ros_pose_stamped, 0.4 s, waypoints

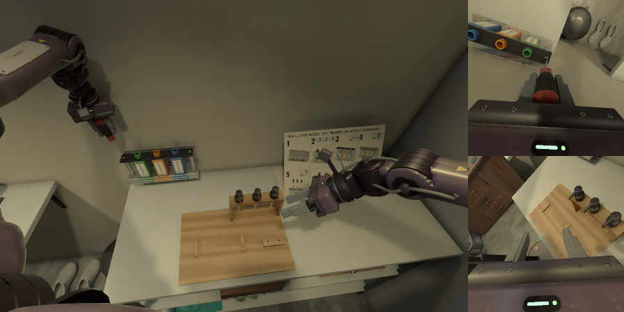R 447 -36 308, -16 73 -67, 91 -16 -38, 56. L 541 586 341, 7 3 -100, -59 80 -2, 29. Base. Head 16 47. Camera 133 23 810, 65 19 -73, 28 -96 0
right_pose: {position: {x: 0.4475, y: -0.0359, z: 0.3078}, orientation: {x: -0.743, y: -0.531, z: -0.162, w: 0.374}}
right_gripper: {position: 0.0557}
left_pose: {position: {x: 0.5411, y: 0.5856, z: 0.3412}, orientation: {x: -0.313, y: 0.949, z: 0.005, w: 0.040}}
left_gripper: {position: 0.0287}
base: {forward: 0.0000, left: 0.0000, turn_left: 0.000}
head: {pan: 0.280, tilt: 0.820}

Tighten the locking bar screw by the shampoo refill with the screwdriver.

right_pose: {position: {x: 0.4476, y: -0.0356, z: 0.3077}, orientation: {x: -0.743, y: -0.531, z: -0.161, w: 0.374}}
left_pose: {position: {x: 0.5409, y: 0.5871, z: 0.3372}, orientation: {x: 0.123, y: 0.992, z: 0.019, w: 0.036}}
left_gripper: {position: 0.0000}
